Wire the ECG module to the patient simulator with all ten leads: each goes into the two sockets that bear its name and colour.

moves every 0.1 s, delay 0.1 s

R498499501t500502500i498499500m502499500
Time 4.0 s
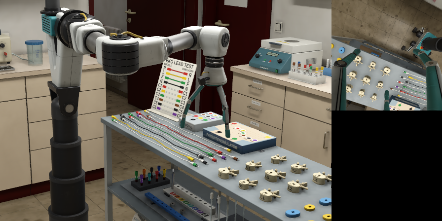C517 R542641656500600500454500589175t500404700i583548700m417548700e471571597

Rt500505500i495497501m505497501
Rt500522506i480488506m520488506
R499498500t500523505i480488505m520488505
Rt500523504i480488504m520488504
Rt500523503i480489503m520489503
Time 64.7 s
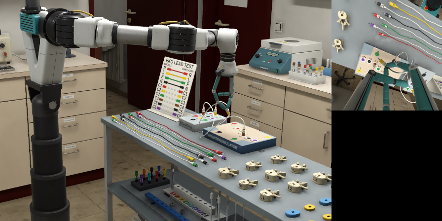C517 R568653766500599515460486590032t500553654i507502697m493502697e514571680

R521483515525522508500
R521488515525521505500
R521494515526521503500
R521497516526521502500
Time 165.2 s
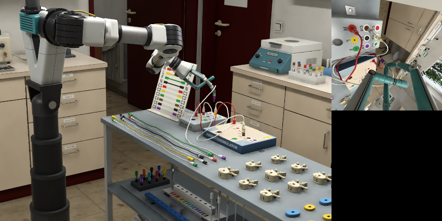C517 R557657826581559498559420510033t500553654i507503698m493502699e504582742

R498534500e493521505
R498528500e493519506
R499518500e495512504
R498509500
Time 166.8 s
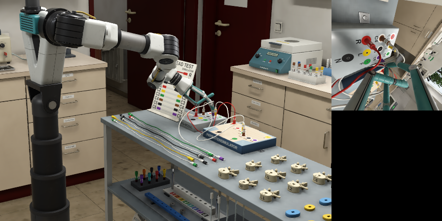C517 R557675826578562499562422510033t500553654i507503698m493502699e501592743

R499503500
R499502500
hold
hold
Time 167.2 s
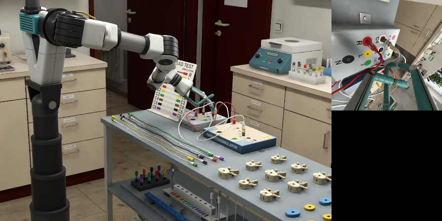C517 R557676826578562499562422510033t500553654i507504698m493503699e501593743

hold
R498503500
R497507500
R496510500
R495512500
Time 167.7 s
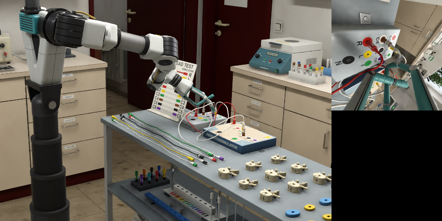C517 R557677826578562499562422510034t500553654i507506698m493505699e500593744

R496513500
R496514499500500501500
R496515499
R496516499i492491497m510492496
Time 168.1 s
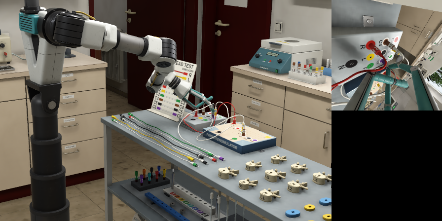C517 R556679826579561499561421509039t500553654i506510698m493510699e499596744

R496515499i492488497m511489496
Ri492490497m511491496
R497510499m509492497
R497509500
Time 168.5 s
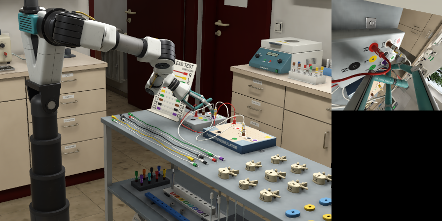C517 R555681826579561499561421509042t500553654i506513698m492512699e499597745

R499504499e501496501
R502498499
R505492499
R505490499
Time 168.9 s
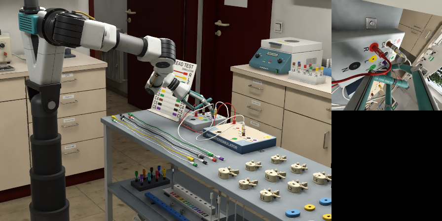C517 R555680826579562499561422509038t500553654i506510698m492509699e499595744

R503491499i492495497m509497497
Ri492500498m507500498
Ri492502498
Ri493503498m506500499
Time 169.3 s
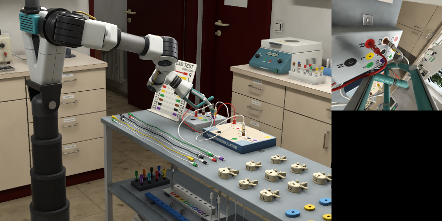C517 R557679826578563499563423510033t500553654i507504698m493504699e500594744

Rm506499498
Ri505503500m495503500
Ri509505500m494505499
hold
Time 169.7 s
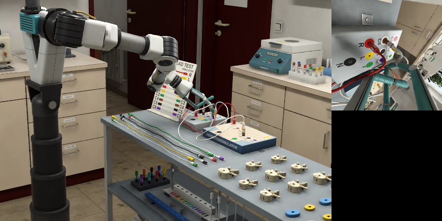C517 R557678826578563499562422510035t500553654i508505698m492504698e500593744

Ri504502501m496503500
Ri499499501m500500501
Ri497498501m501499501
Ri497498501
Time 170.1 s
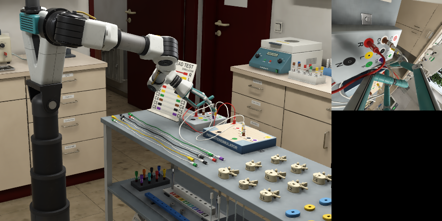C517 R557678826578563499562422509042t500553654i513508699m488508699e500594744

hold
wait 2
R495484500500499501500
R490468499500497502500
R486449496499494504500e518466481
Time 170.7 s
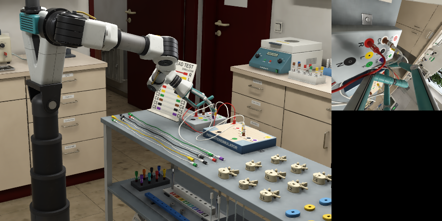C517 R556676826578563500563423510040t500553654i511507700m489507699e502591742

R483442491497491507500e521458472
R487451479493485511500e524457458
R492468467489480514500e523463448
R498484458486476516500e520468440
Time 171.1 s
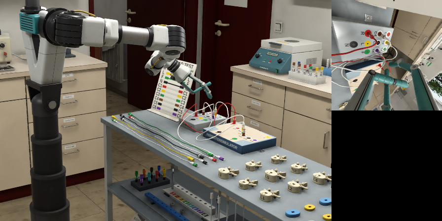C517 R551659822571570506567430523040t500553654i511507700m489507699e510577728

R500491456486475517500
R501496456485474518500
R501497457485474518500
R501496458485474518500
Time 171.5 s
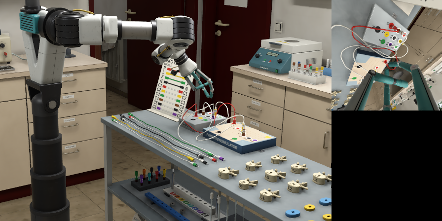C517 R550657807552584512567450555040t500553654i511507700m489507699e515568708

R501496459486475518500
R501497459486475518500
R502497459485474517500
R501499459484474517500e499490487
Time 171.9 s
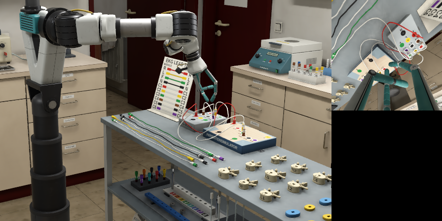C517 R550657791529595509554476580040t500553654i511507700m489507699e515563696

R501499459484474516500e499491493
R500502459483474514500e499493498
R500505459482473511500
R498509458480473508500
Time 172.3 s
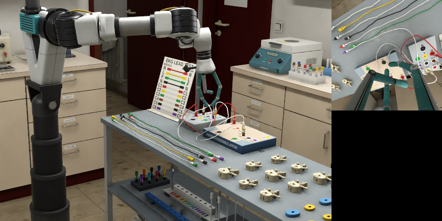C517 R549658776510599497527501596040t500553654i511507700m489507699e515560694

R498512459479473505500
R496516459478473501500
R496518459478473499500
R495520459478474497500
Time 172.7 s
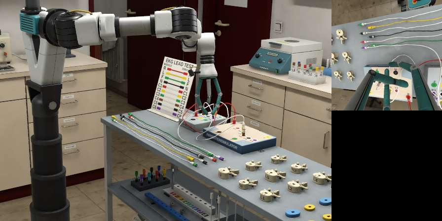C517 R549662762508597478498523597040t500553654i511507700m489507699e515560695

R495521459478474496500
R495523459478474496500e501516497
R496524459479474496500
R498530463483479497500
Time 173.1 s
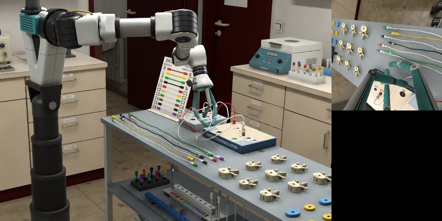C517 R549670744525586456467550580040t500553654i511507700m489507699e515565695

R501536469488485498500e499535489
R503535478494492499500e498538486
R505530485e497536487
R504518493
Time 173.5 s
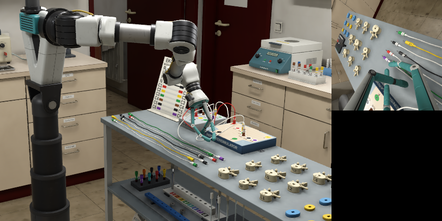C517 R551682733535579450455561565040t500553654i511507700m489507699e515577692

R501509497
R499502500
hold
hold
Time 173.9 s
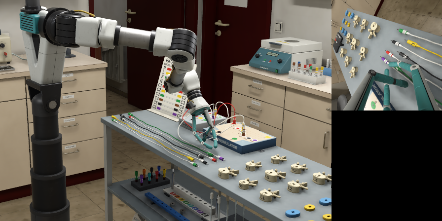C517 R552686731535579450455561565040t500553654i511507700m489507699e514579691

hold
R501503498
R505507495
R508512492499499500500
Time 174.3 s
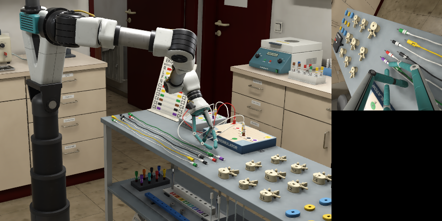C517 R552687731535579450455561565040t500553654i511507700m489507699e514579691

R510513491
R508513492
R506511494
R502509495
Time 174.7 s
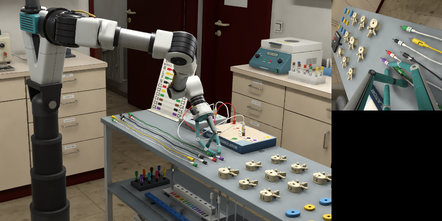C517 R556692728535579449454562564040t500553654i511506699m489507699e514582691

R501508497
R500505498i500501500
Ri500502500m500500501
R499501499i501505501m499502502
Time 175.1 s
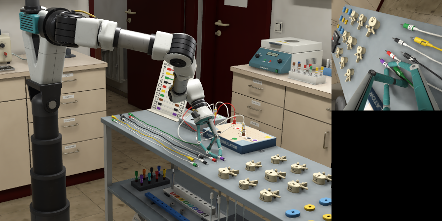C517 R556694727535579449454562564038t500553654i511504699m489505698e514583691

Ri501507502m498504503
Ri501509502m497506503
Ri487498497m514496495
Ri483495494m516494494
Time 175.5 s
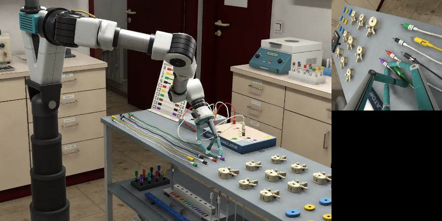C517 R556694727536579450454562564036t500553654i509505699m492505699e514583691

Ri487496495m513494495
Ri490500497m511498496
Ri491502497
Ri491502498
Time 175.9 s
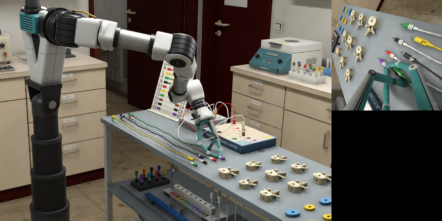C517 R557695727535579450454562564032t500553654i507502698m493502698e514583691

hold
hold
hold
hold
R495486506502502501500
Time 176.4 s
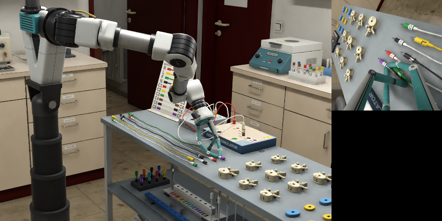C517 R557695727535579450454562564032t500553654i508503698m494502698e514583691

R491471512505503503500
R490452519510506505500
R492442522515508507500e500470475
R503441519521511508500e497469466
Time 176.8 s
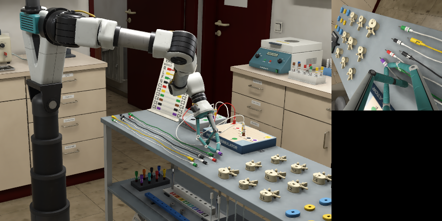C517 R554684731530584454455555571033t500553654i508505699m494502698e514576685

R515447513525513509500
R525453508528515510500
R529457505529515510500
R530459505529515510500
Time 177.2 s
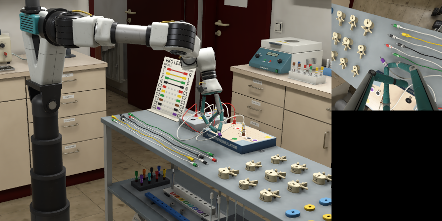C517 R557669737517595475462530588033t500553654i508505699m495502697e512570675

R530461505529515509500
R530465505530515507500
R530470504530515506500
R530477504530514504500
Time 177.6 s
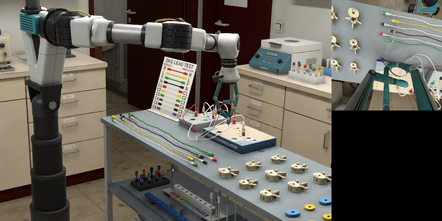C517 R567656741504600509478492597032t500553654i508506699m495501697e509568663

R531482505531514502500
R531488506531514500500
R530493506531515499500e492508483
R530498507531515498500
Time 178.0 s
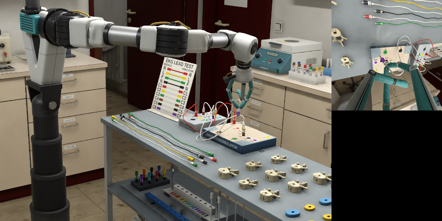C517 R580649746505588548497452588032t500553654i507506699m495501697e504570654

R530502507530515497500
R528511507528514497500
R524521506524513497500
R515530504516509498500
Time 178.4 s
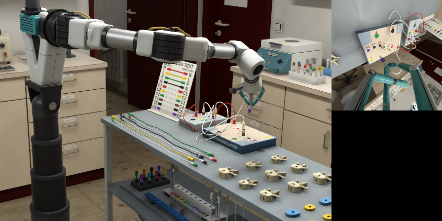C517 R592649750518565573510425565032t500553654i507506699m495501697e503576652

R507535502509505499500
R500538501
R498538500
R497535501500500499500
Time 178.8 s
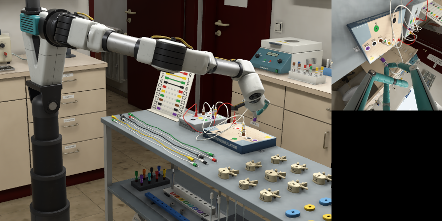C517 R596662751523557579513418555032t500553654i507506699m495501697e504584655

R498528500
R498518501
R498509500
hold
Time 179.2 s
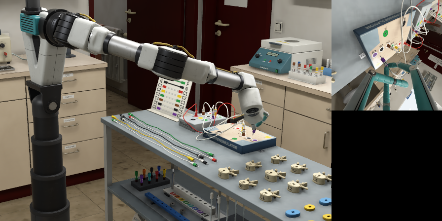C517 R596672751524556579512417555032t500553654i507506699m495501697e504589658

hold
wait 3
R497497501
hold
hold
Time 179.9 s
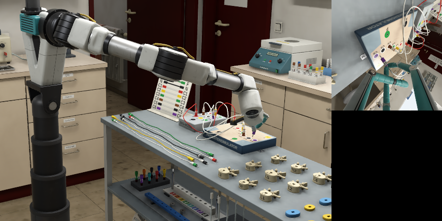C517 R596672752524556579512418555032t500553654i507506699m495501697e504589658

hold
R501498500498501502500
R504499499497502503500
R506499499496502504500
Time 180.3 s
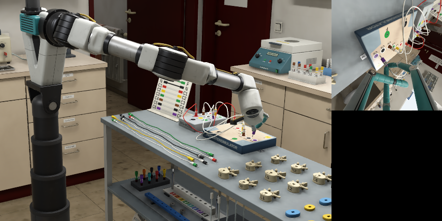C517 R597672751523558578514419556032t500553654i507506699m495501697e505588659

R506500499496502504500
hold
hold
hold
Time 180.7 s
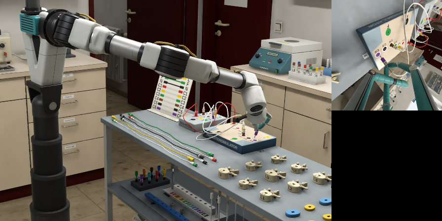C517 R599673751522562576518421559032t500553654i507506699m495501697e506588662

hold
R500501501
R501505501
R500506502
R498505501
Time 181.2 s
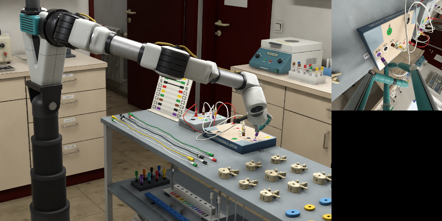C517 R600675751522562576518421559032t500553654i507506699m495501697e507589663

R497503501
R496502500
R495500500
R493499500
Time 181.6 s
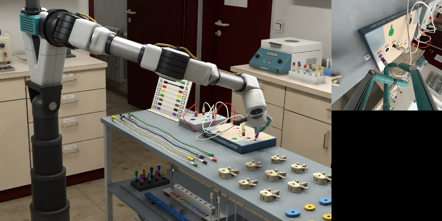C517 R599676751522561576518421559033t500553654i507506699m495502697e507590664

R492499500
R491499500
R491498500
R492498499
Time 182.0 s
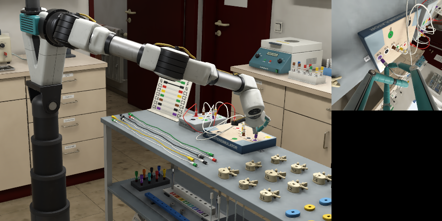C517 R597676751523561576518421559033t500553654i507507699m495503697e506589661

R494499499
R496500500
hold
hold
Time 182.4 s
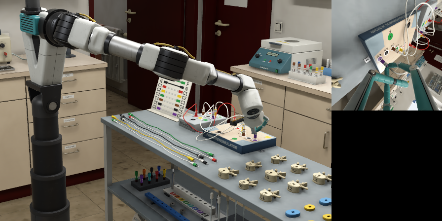C517 R596676751523561576518421559034t500553654i508506699m495504698e505589660

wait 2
R497502500
R497505499
R497507499
R497508499
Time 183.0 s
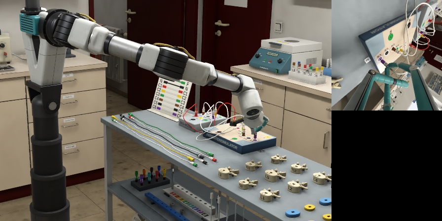C517 R596677750523561576518421559035t500553654i508507699m495506698e505589660

R497504500
R497498501
Re502498505
hold
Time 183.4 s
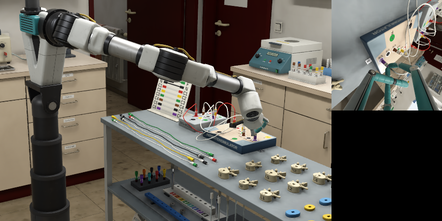C517 R596678750523561576518421559035t500553654i508508699m495506698e505590660

R498498501
hold
hold
Ri507504500m493504499
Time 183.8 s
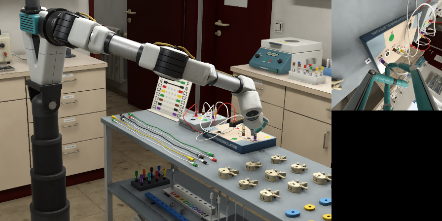C517 R596678750523561576518421559034t500553654i508507699m495505698e505588661

Ri508505499m494503498
Rm494503498
Ri503500500m494503501
Ri499498501m497501503
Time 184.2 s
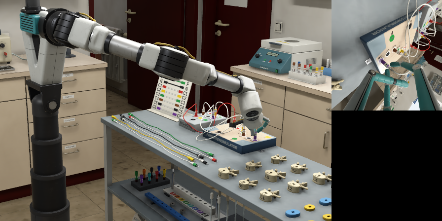C517 R596678750522562576518421559044t500553654i515511698m489508696e505589661

Ri498497501m499500503
Rm501499502
hold
hold
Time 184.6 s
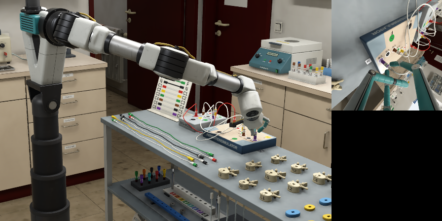C517 R596678750522562576518421559043t500553654i513508699m487508699e505588661

Rm500499500
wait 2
R499497503
R499497504
R499497504
hold
R498497501
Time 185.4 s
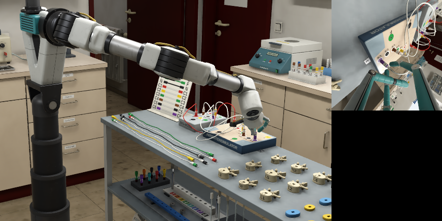C517 R596678751522562576518421559043t500553654i513508699m487508699e506589662

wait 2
Ri493495499m508496499
hold
Ri493496499m508496499
Ri492496499m508495499
